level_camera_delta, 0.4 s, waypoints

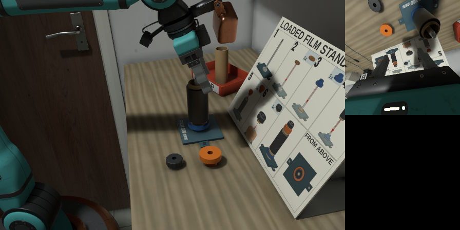R 47 333 684, 35 93 0, 1 -1 100, 76. Camera 1391, -4 53 85, 100 8 0

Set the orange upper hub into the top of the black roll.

R501638442499517496500
